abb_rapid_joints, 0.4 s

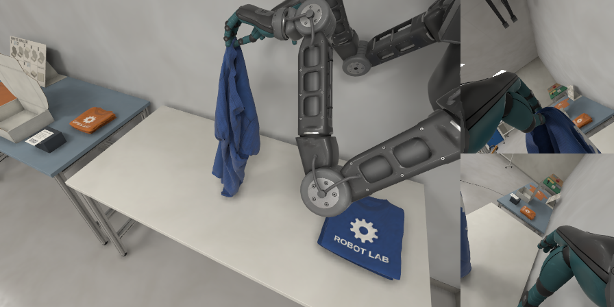R joints 41 16 -19 118 18 -115 27, 539 -171 1423, 0 0 -100, 100 0 0, 96, tips 15 -12 123, 21 106 124, 4 106 125, -13 107 122. L joints 34 18 -30 128 -4 -80 34, 577 102 1496, 65 -6 -76, -76 6 -65, 0, tips 16 -40 123, 20 -55 125, 4 -53 124, -12 -49 122. Torso joints 689. Base. Camera 274 733 1745, 33 -65 -69, -89 -45 0
T_ROB_R: MoveAbsJ [40.5,16.0,-19.4,117.6,17.9,-114.5,26.9], vmax, fine, tool0;
T_ROB_R: g_MoveTo 96.0;
T_ROB_R: Set_thumb [14.9,-12.0,123.1];
T_ROB_R: Set_index [21.1,105.7,124.2];
T_ROB_R: Set_middle [3.9,106.3,125.3];
T_ROB_R: Set_ring [-12.6,106.7,121.6];
T_ROB_L: MoveAbsJ [34.5,18.4,-29.9,128.1,-4.0,-80.0,33.6], vmax, fine, tool0;
T_ROB_L: g_MoveTo 0.0;
T_ROB_L: Set_thumb [16.2,-40.3,123.4];
T_ROB_L: Set_index [19.6,-54.7,125.3];
T_ROB_L: Set_middle [4.3,-52.8,123.7];
T_ROB_L: Set_ring [-12.2,-49.1,121.8];
Set_torso [689.1];
Set_base [0.0,0.0,0.0];

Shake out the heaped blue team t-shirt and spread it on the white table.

T_ROB_R: MoveAbsJ [40.8,15.9,-19.4,117.6,17.9,-114.8,26.9], vmax, fine, tool0;
T_ROB_L: MoveAbsJ [34.7,18.2,-29.8,128.1,-3.9,-80.3,33.4], vmax, fine, tool0;
T_ROB_L: Set_thumb [20.3,-74.2,104.6];
T_ROB_L: Set_index [19.8,-32.8,114.6];
T_ROB_L: Set_middle [4.9,-45.2,119.7];
T_ROB_L: Set_ring [-13.0,-49.6,121.1];
Set_torso [681.2];
